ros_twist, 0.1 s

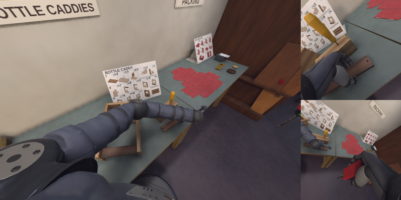R 470 -359 436, 0 0 -100, 88 48 0, 32, tips -6 22 121, 22 66 124, 5 72 125, -12 76 122, -27 68 109. L 576 -32 16, 8 -4 -100, -62 -78 -2, 41, tips 16 -19 124, 21 -75 125, 4 -75 125, -13 -74 122, -28 -74 109. Base. Head 20 47. Camera 125 26 650, 64 23 -73, 34 -94 0

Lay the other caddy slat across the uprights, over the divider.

right_twist: {linear: {x: 0.000, y: 0.000, z: 0.000}, angular: {x: 0.00, y: 0.00, z: 0.00}}
right_gripper: {position: 0.017}
right_thumb: {thumb_x: 0.000, thumb_y: 0.000, thumb_z: 0.000}
right_index: {index_x: 0.000, index_y: 0.000, index_z: 0.000}
right_middle: {middle_x: 0.000, middle_y: 0.000, middle_z: 0.000}
right_ring: {ring_x: 0.000, ring_y: 0.000, ring_z: 0.000}
right_little: {little_x: 0.000, little_y: 0.000, little_z: 0.000}
left_twist: {linear: {x: 0.000, y: 0.000, z: 0.000}, angular: {x: 0.00, y: 0.00, z: 0.00}}
left_gripper: {position: 0.025}
left_thumb: {thumb_x: 0.000, thumb_y: 0.000, thumb_z: 0.000}
left_index: {index_x: 0.000, index_y: 0.000, index_z: 0.000}
left_middle: {middle_x: 0.000, middle_y: 0.000, middle_z: 0.000}
left_ring: {ring_x: 0.000, ring_y: 0.000, ring_z: 0.000}
left_little: {little_x: 0.000, little_y: 0.000, little_z: 0.000}
cmd_vel: {linear: {x: 0.000, y: 0.000}, angular: {z: 0.00}}
head: {pan: 0.00, tilt: 0.00}
